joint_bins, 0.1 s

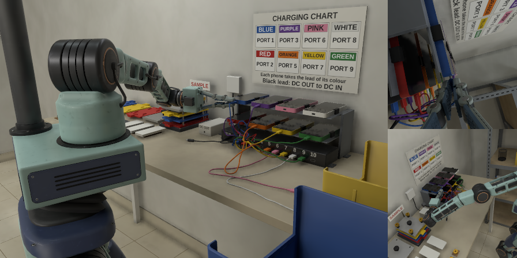R joints -51 95 7 23 -87 110 29, 592 303 157, 53 -85 0, 0 0 100, 6. Torso joints 399. Base. Camera -117 -689 417, 47 84 -28, 87 -50 -3

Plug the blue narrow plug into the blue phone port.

129 131 132 122 123 128 125 0 128 128 128 128
